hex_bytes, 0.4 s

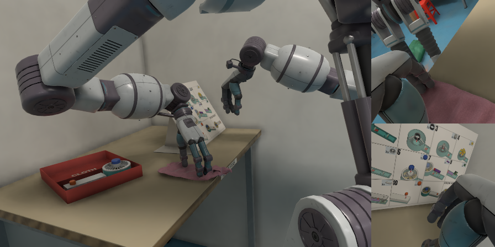R 176 198 1111, 0 100 1, -38 -1 92, 32, tips 22 32 153, 30 84 155, 6 84 154. L -4 335 869, 1 100 -1, -48 2 87, 91, tips 21 -2 153, 30 -113 155, 6 -113 154. Base. Camera 358, -2 21 98, 100 8 0

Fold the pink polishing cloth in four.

800800800800800800BB48008008008008008008008008007FC7F882D8008008003617FF81E7FF8017E38008007E57FF800800800
